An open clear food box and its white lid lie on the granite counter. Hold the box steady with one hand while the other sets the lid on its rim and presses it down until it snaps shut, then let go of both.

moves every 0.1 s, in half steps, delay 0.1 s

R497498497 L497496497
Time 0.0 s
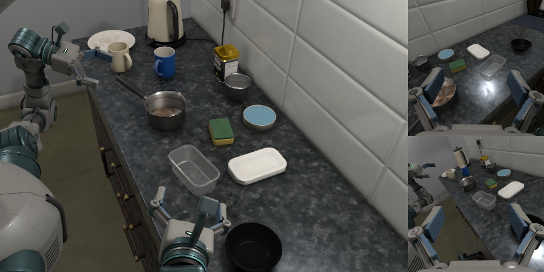C543 R498641360503521598596528491096e499705289 L438650475596525484481514403096e370712504

R497492497e495494488 L497492497
R496478495502500499500e487476466 L496478495502500499500e504486499
R495462494e480458454 L495462497e506472498
R493452495e478444456 L493450495e503460497
R496444495e479436460 L496444495e500448500
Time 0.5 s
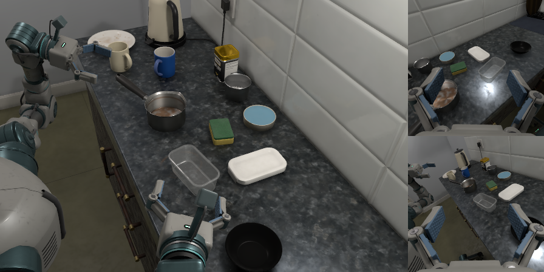C543 R498635359503521598596527491096e497700283 L437645475596524484481514403096e371708505

R497448497e481440469 L497448497500500500500e497452500
R500452497e483448477 L499452498e499458498
R502458499e483454480 L500456500e499462496
R500456497e483450480 L500454500e499460496
R499456498e483448480 L499456498e499460496
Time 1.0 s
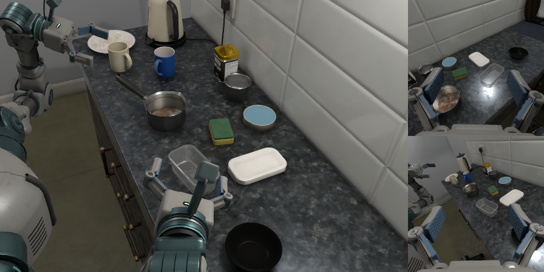C543 R498621359503521598596527491096e491681274 L437630475596524484480514403096e371692504

R500458497e485448479 L500458497e499460496
R502464499e483454477 L500462497e500464497
R502472499e482462479 L502472499e504476492
R502488499e483476480 L500486500498500501500e504490492
L499496498
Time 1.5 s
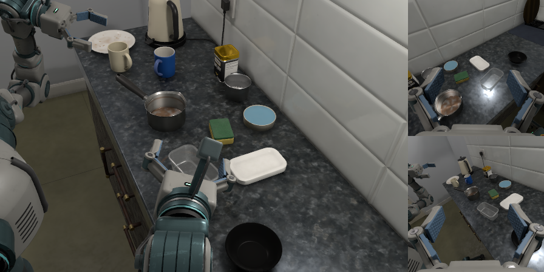C543 R498613360503521598596527491096e487670269 L438623475596525484480514403096e371685503

hold
hold
hold
L507500496501498502474
R497496497 L523508496500496503500
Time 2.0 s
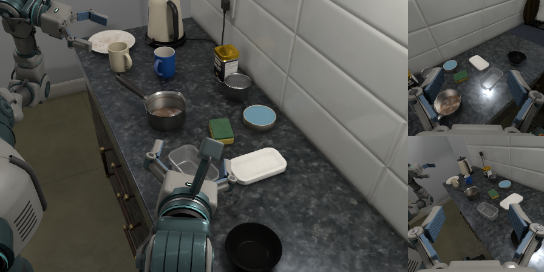C543 R498614360503521598596527491096e486670267 L438623475596525484481513403096e371685503

L544520497498494507500
L563528497496492508500
L577534495496490511500
L589540493498490513500
L590542492498490513500
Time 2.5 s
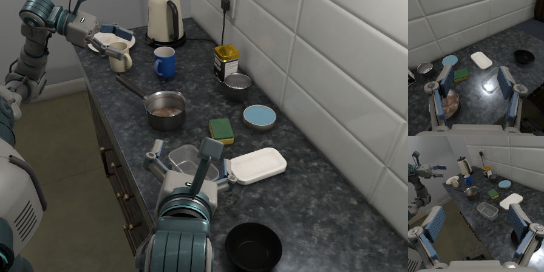C543 R498613360503521598596527491096e486669267 L455631474594533491487509401070e369680504

L584542492495488512500e474398522
L566538489496490511500e483398517
L545536488498490510500e522454510
L538530486496490508500e566516507
R499498498498500501500 L543536480495490510500
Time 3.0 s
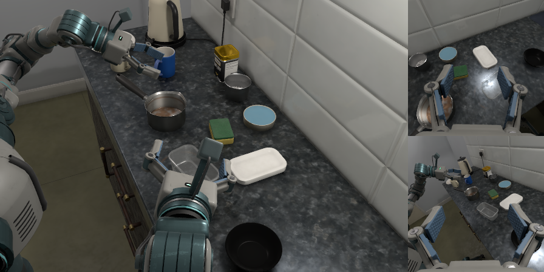C543 R498613359503521598596527491096e486669267 L474642472590544499496506400070e367660509

L549554469494486518500
L550568457492480522500
L548574449494478524500
L546578446495478525500
L546578446492478525500
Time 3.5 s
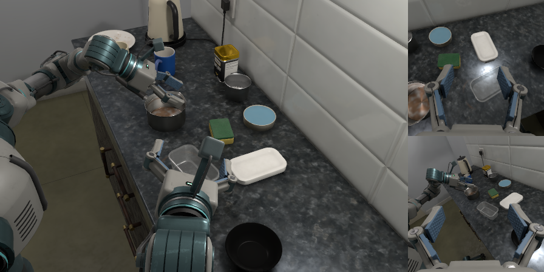C543 R499613360503522598596528491096e486669267 L488660462579561510512500401070e397672505

L547576447492478525500
L551576452492478525500e589508456
L558574457492478525500e577488464
L564570464494480524500e571478463
L566568470494482521500e565488459
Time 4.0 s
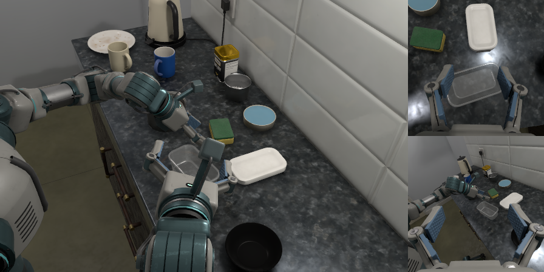C543 R499613359503522598596528491096e486669267 L503682449559578519532499405070e423676493

L564568480493486516500e554506455
L558566488495488512500
L544562497496492508500
L531552503497496503500
L518536506
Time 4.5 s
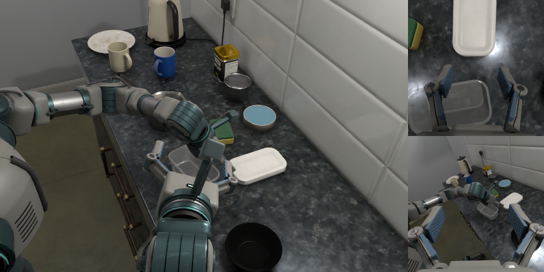C543 R499614359503522598596528491096e486669267 L519700444545586523544501410070e436677482

L509520508
L502508506
hold
hold
hold
hold
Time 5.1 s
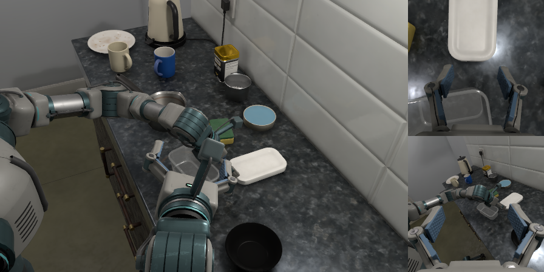C543 R499613359503522598596528491096e486669267 L522705445546586522544500410070e436679481

L497496503
L494494502
hold
hold
L498496501
L502504506
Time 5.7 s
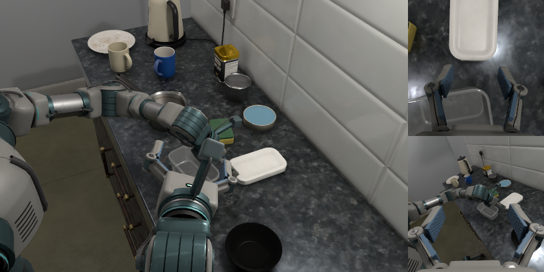C543 R499613359503522598596528491096e486669267 L521704445546586522544500410070e436679481

L505512512
L507526518
L508534519500498500500
L506534513
L504530507
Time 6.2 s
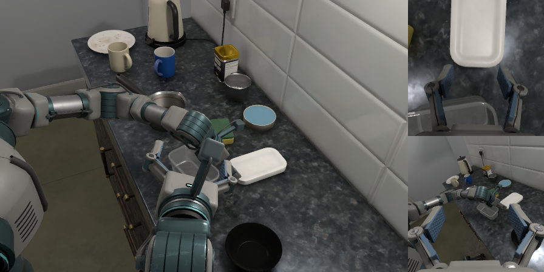C543 R499613359503522598596528491096e486669267 L524711449545586523545500410070e435681481

L501520504
L497512503
hold
L498500501
hold
